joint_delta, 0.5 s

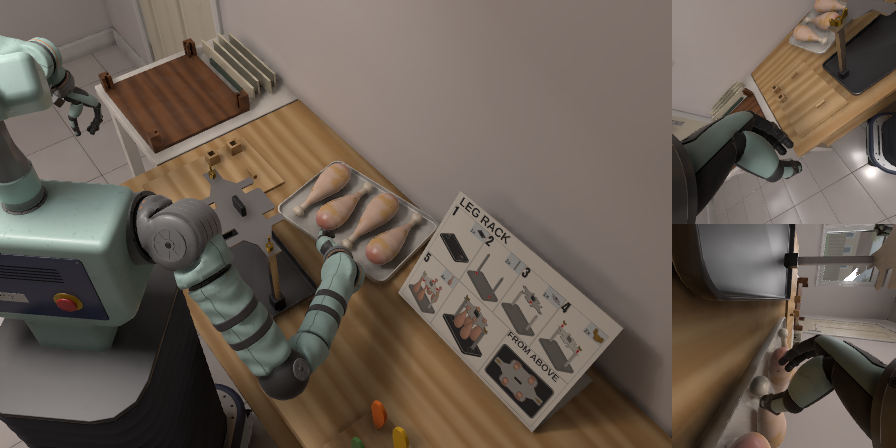R joints -30 35 16 105 100 -36 -103, 313 -469 55, 64 -34 -69, 58 80 14, 46, tips 13 10 105, 18 68 105, 4 68 105. L joints 115 60 -108 116 116 -59 49, 404 115 299, -26 22 -94, -72 61 34, 19, tips 12 -24 105, 18 -55 105, 3 -55 106. Torso joints 350. Base. Camera -610 -553 1262, 63 6 -77, 9 -100 0

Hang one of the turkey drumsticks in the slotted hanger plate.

R512500497484506494486499t500500500i500500500m500500500 L500500500500500500500499t500499500i500500500 B500500500
